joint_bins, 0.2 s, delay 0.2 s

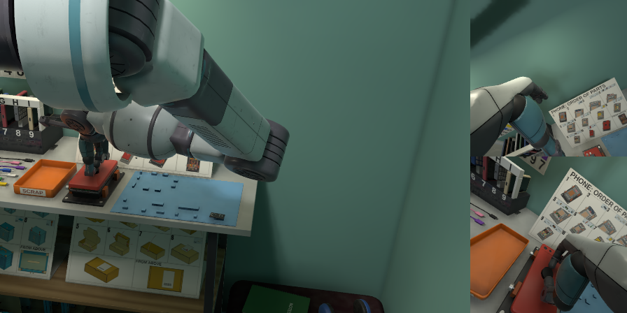R joints 55 31 -74 108 14 -82 77, 616 -12 52, 1 0 -100, 100 -8 1, 10, tips 24 36 133, 26 78 135, 9 56 79. L joints 88 23 -55 101 47 -105 58, 726 -4 509, 0 0 -100, -100 0 0, 119, tips 22 14 152, 30 -130 154, 6 -130 154. Torso joints 552. Camera -634 -375 707, 91 -1 -42, 2 -100 7

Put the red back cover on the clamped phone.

128 127 127 127 126 127 128 0 128 128 128 128 128 128 128 128 128 128 128 128 128 128 128 128 255 128 128 128 128 128 128 128 128 128 128
